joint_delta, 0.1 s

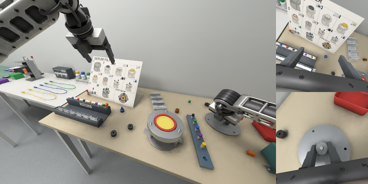R joints 82 39 -90 85 -131 87 96, 585 -288 27, 39 -42 -82, -73 -68 0, 31. L joints 119 62 -80 108 -95 101 -127, 461 312 315, 56 12 -82, 18 -98 -2, 97. Torso joints 309. Base. Head 19 32. Camera 125 29 405, 81 27 -52, 32 -95 0

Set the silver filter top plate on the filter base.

R505501502503503505497490 B500500500
